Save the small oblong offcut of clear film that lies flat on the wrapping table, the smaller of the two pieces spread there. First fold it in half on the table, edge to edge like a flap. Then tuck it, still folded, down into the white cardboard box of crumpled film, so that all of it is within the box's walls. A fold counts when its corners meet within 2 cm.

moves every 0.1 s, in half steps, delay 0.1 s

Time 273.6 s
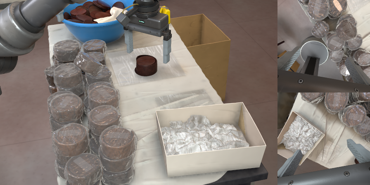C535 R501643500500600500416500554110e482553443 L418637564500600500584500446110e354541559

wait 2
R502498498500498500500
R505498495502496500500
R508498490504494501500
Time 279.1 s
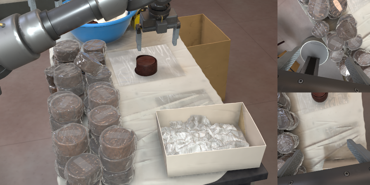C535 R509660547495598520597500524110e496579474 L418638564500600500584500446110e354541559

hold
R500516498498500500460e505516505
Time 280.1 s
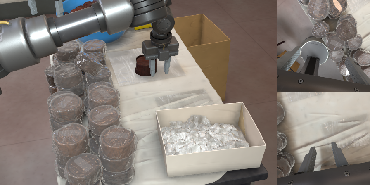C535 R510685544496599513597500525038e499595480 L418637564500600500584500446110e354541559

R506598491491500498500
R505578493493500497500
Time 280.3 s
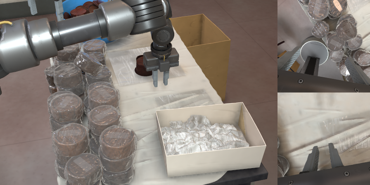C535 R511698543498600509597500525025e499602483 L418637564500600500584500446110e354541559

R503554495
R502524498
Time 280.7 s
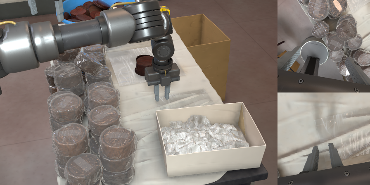C535 R512710542499600505597500525025e498610487 L418637564500600500584500446110e354541559

hold
hold
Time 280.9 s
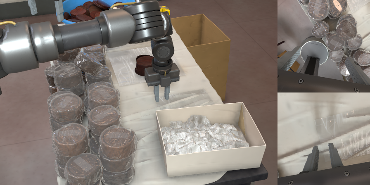C535 R512710542499600505597500525025e498610487 L418637564500600500584500446110e354541559

R500506500498500498500
R500514498
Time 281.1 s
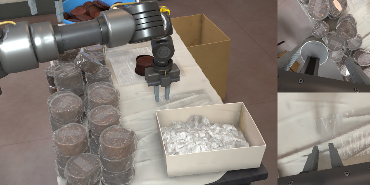C535 R512710542498600505597500525025e498610487 L418637564500600500584500446110e354541559

R498528498496498499500
R498536500496498499500
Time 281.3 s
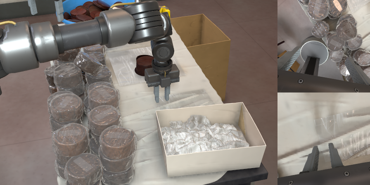C535 R512711542499600504597500525025e498610488 L418637564500600500584500446110e354541559

R498534500496500499500
R502526500
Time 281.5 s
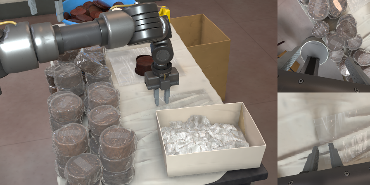C535 R512715542499600503597500526025e497613490 L418637564500600500584500446110e354541559

R500518498
R500512500
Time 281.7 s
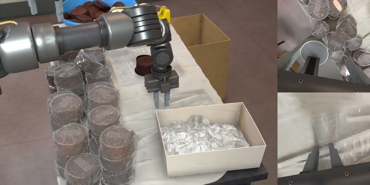C535 R512718542500600502597500525025e496615491 L418637564500600500584500446110e354541559

hold
R500504500500500500494
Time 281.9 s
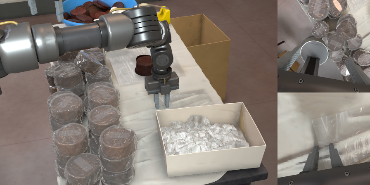C535 R512719542500600502597500525025e496615491 L418637564500600500584500446110e354541559

R502504502
R504504501500500502489
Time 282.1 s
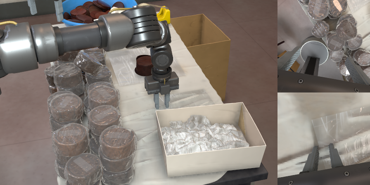C535 R512719542500600502597500525025e496615491 L418637564500600500584500446110e354541559

R506504501
R506504501500498500495
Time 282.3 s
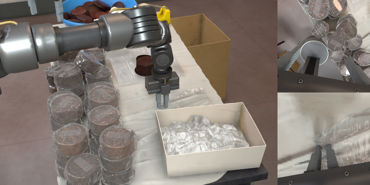C535 R512719542500600502597500525013e496615492 L418637564500600500584500446110e354541559

R509504502
R507504503500500500495
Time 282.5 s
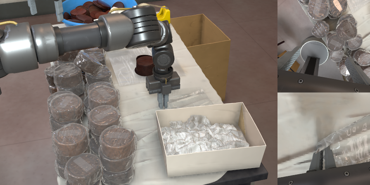C535 R513719542500600502597500525007e496616492 L418637564500600500584500446110e354541559

R509504502
R506504501
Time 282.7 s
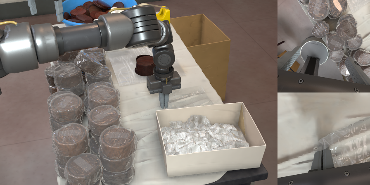C535 R514719542500600502597499526002e496616492 L418637564500600500584500446110e354541559

R506504501
hold
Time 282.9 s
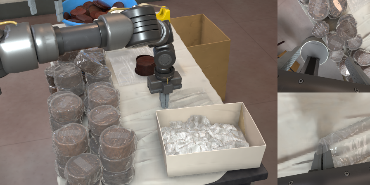C535 R514719542500600502597500525002e496616493 L418637564500600500584500446110e354541559

hold
hold
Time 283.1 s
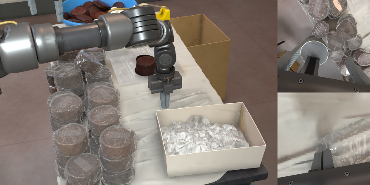C535 R515719543500600502597500525002e496616493 L418637564500600500584500446110e354541559

hold
hold
R500500500
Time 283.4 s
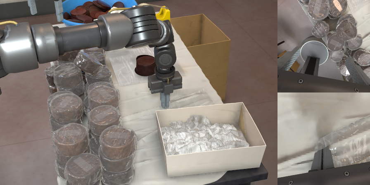C535 R515719543500600502597500525002e496616493 L418637564500600500584500446110e354541559

R498494500
R492484499
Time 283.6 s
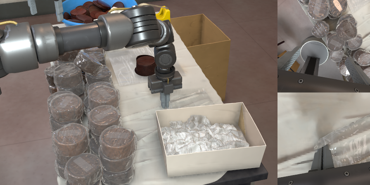C535 R515719543500600502597500525002e496616493 L418637564500600500584500446110e354541559

R484476499
R473468497
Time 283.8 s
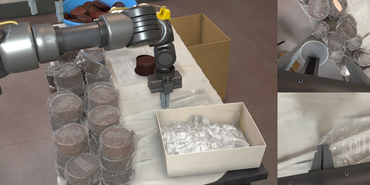C535 R514718543500600502597500525002e496615492 L418638564500600500584500446110e354541559

R465466496
R460466495
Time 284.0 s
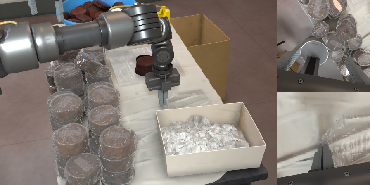C535 R512715542500600502597500525002e497613491 L418637564500600500584500446110e354541559

R457466496
R458464495
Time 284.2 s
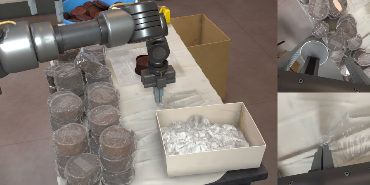C535 R508712542500600502597499526002e497610489 L418637564500600500584500446110e354541559

R459462497502500502500
R465460496505500503500
